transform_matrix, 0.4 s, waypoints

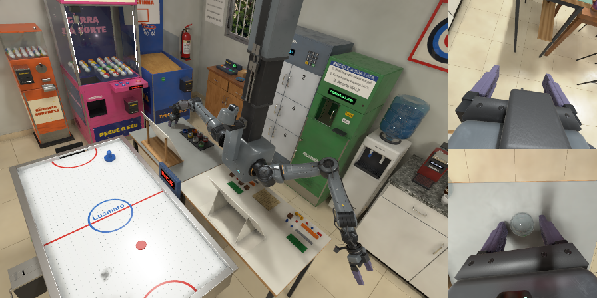R 56 -947 18, 8 -26 -96, -96 -28 0, 67. L -50 892 211, -10 70 -71, 99 14 0, 94. Base. Camera 968 933 1322, -52 -61 -60, -82 56 13
right matrix: 0.268 -0.960 0.076 0.056 -0.923 -0.279 -0.264 -0.947 0.275 0.000 -0.961 0.018; gripper: 0.067
left matrix: -0.099 0.990 -0.096 -0.050 0.704 0.138 0.697 0.892 0.704 0.001 -0.711 0.211; gripper: 0.094
base: 0.000 0.000 0.000

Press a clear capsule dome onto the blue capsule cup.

right matrix: 0.269 -0.960 0.079 0.056 -0.923 -0.281 -0.263 -0.947 0.274 -0.003 -0.962 0.018; gripper: 0.038
left matrix: -0.092 0.992 -0.092 -0.050 0.703 0.130 0.699 0.892 0.705 0.000 -0.709 0.211
